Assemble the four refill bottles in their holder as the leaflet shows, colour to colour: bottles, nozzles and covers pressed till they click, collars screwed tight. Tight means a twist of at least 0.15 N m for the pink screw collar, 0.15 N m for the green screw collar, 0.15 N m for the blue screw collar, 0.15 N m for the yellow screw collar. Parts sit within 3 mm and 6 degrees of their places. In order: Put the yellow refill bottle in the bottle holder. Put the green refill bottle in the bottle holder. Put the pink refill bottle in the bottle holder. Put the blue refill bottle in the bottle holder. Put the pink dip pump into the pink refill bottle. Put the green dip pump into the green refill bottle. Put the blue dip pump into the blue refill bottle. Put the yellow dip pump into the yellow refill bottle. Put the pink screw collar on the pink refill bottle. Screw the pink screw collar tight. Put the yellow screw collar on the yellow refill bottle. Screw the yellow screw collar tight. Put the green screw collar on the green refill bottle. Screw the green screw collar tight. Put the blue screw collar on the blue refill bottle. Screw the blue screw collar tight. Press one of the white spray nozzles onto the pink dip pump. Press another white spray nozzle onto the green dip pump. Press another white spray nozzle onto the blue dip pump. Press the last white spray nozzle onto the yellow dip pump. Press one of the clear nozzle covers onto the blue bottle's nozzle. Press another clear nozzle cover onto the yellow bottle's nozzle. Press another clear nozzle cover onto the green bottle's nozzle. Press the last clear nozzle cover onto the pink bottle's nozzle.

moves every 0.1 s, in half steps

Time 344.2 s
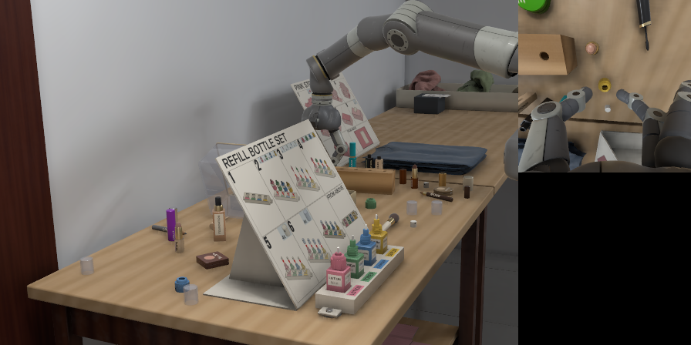C513 R538622773496600501408496538042t500466676i530624658m500532678r470623659e585523689

hold
hold
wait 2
R497498500
hold
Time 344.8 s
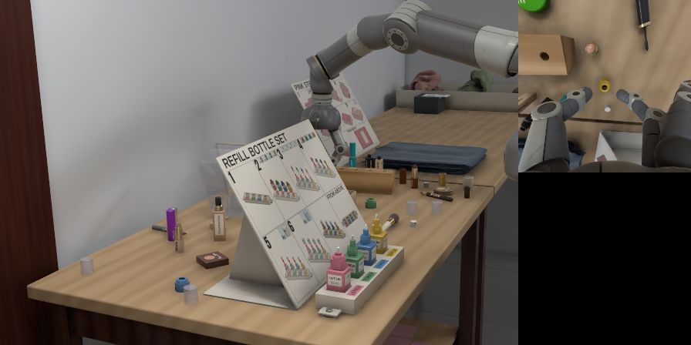C513 R537621773496600502407496538042t500466676i530624658m500532678r470623659e584522689

hold
hold
R500512500
R500526500m500499500r500502498
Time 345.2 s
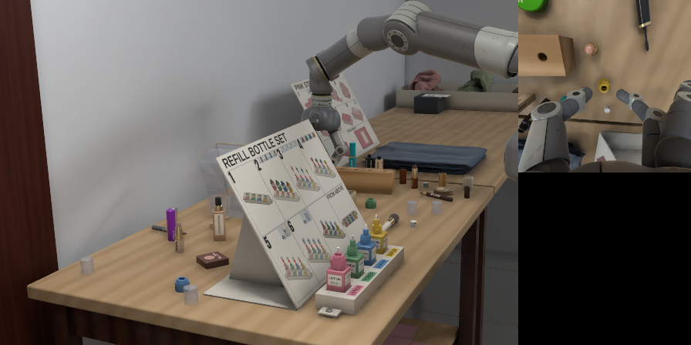C513 R537623773496600502407496538042t500466676i530624658m500532678r470623659e584523689

R500534500t500505499i500500499m500492498r500501499
R502532499t500504500i500501499m500496500r500502498
R503522500t500505500m500496500
R501512502t500504500m500497501
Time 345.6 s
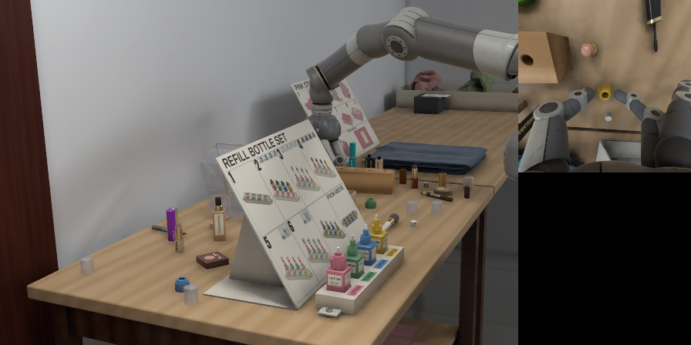C513 R537629773496600502407496538033t500471676i530622660m500526678r470622660e584526690

R500508500t500505500m500496500
Rt500505500m500495500
Rt500504500m500495500
Rt500504500m500495500
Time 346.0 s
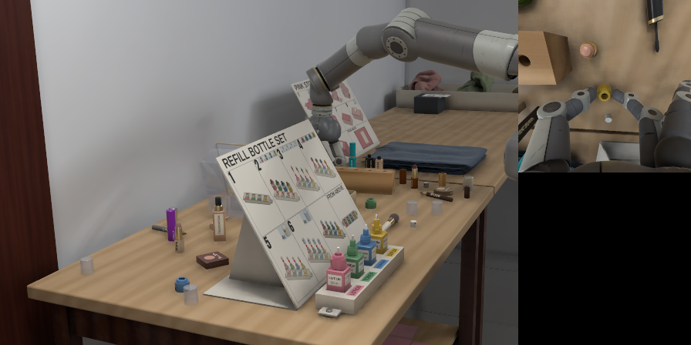C513 R537630773496600502408496538025t500475676i530622659m500522678r470622660e584527690

Rt500504499m500493498r500502498
Rt500511496i500498501m500483493r500499501
R500498500t500517493i500494505m500473488r500495504
R500476500t500518493i500492506m500473488r500493506
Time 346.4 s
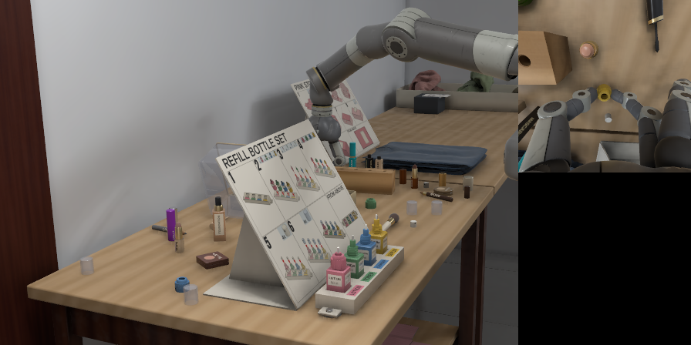C513 R537629773496600502407496538021t500476675i530616665m500520677r470618663e584527690

R502448499500496500500t500519493i500494505m500472488r500492506
R505422488500478500500i500496503r500492506
R510412474500458500500i500498501r500493505e507424471
R518418452500446500500t500518493i500498501
